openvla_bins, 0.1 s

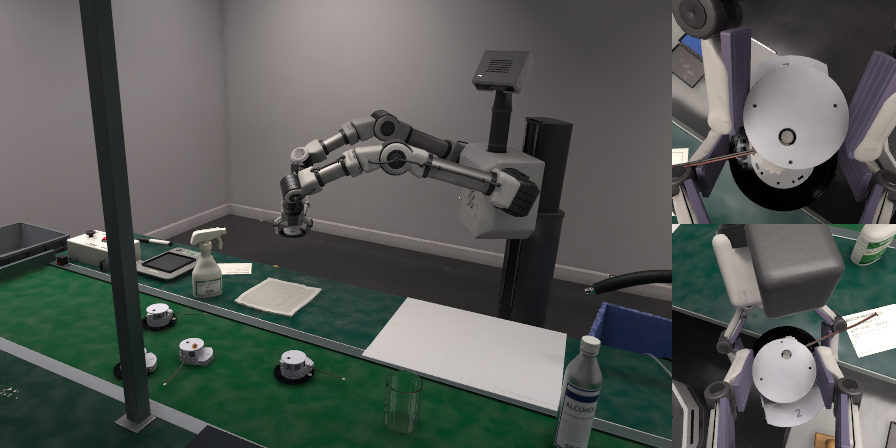R -137 -38 1698, -8 86 -50, -100 -6 7, 52. L -142 22 1700, -7 58 81, 100 1 8, 88. Camera 672, 3 -95 -31

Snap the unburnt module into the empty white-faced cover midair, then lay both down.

127 130 123 128 128 128 112 128 128 128 128 128 128 209
